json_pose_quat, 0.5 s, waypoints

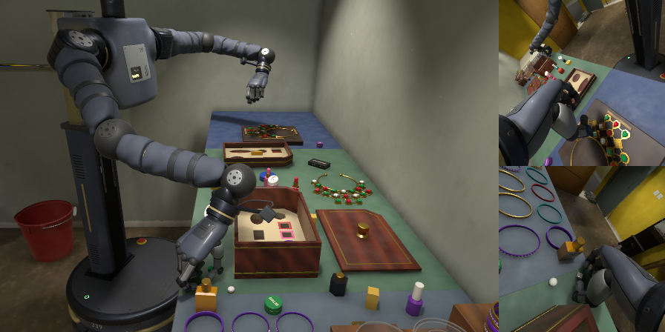R 568 -539 788, -3 -5 -100, -47 -88 5, 16, tips 17 25 106, 17 68 108, 6 44 74, -10 40 66, -21 39 60. L 406 393 938, -1 -5 -100, 10 99 -5, 16, tips 17 -25 106, 17 -69 107, 6 -43 74, -10 -40 66, -22 -39 60. Base. Camera 807 -1054 1290, -25 89 -39, 96 28 2
{"right": {"position": [0.568, -0.539, 0.788], "rotation": [0.027, 0.970, -0.241, -0.007], "gripper": 0.016, "thumb": [0.017, 0.025, 0.106], "index": [0.017, 0.068, 0.108], "middle": [0.006, 0.044, 0.074], "ring": [-0.010, 0.040, 0.066], "little": [-0.021, 0.039, 0.060]}, "left": {"position": [0.406, 0.393, 0.938], "rotation": [0.002, -0.051, -0.998, 0.025], "gripper": 0.016, "thumb": [0.017, -0.025, 0.106], "index": [0.017, -0.069, 0.107], "middle": [0.006, -0.043, 0.074], "ring": [-0.010, -0.040, 0.066], "little": [-0.022, -0.039, 0.060]}, "base": [0.000, 0.000, 0.000]}

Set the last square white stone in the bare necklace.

{"right": {"position": [0.565, -0.543, 0.773], "gripper": 0.007, "thumb": [0.017, 0.030, 0.106], "index": [0.018, 0.060, 0.108], "middle": [0.006, 0.043, 0.074], "little": [-0.021, 0.039, 0.059]}, "left": {"position": [0.406, 0.392, 0.938], "index": [0.017, -0.068, 0.107], "little": [-0.021, -0.039, 0.060]}}
